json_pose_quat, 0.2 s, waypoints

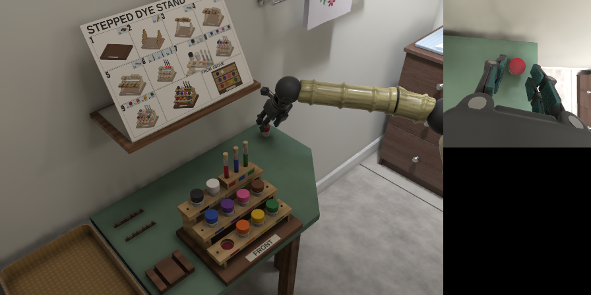R 830 -618 78, 42 -28 -87, -55 -84 0, 48. Base. Camera 315 522 976, 42 -65 -63, -86 -51 -4
{"arm": {"position": [0.830, -0.618, 0.078], "rotation": [0.076, 0.926, -0.275, 0.248], "gripper": 0.048}, "base": [0.000, 0.000, 0.000]}

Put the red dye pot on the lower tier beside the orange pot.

{"arm": {"position": [0.839, -0.624, 0.059]}}
